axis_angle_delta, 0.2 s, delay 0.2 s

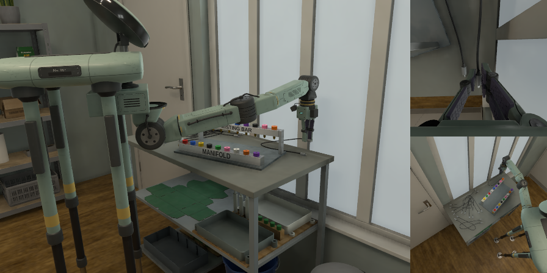R 912 127 873, 0 0 -100, 88 47 0, 11. Base. Camera 239 -1235 1313, 15 95 -27, 99 -16 -4

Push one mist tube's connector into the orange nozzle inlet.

position: -5.3 0.0 11.4; rotation: 0.12 0.29 0.95 1.9; gripper: 0.0
base: 0.0 0.0 0.0
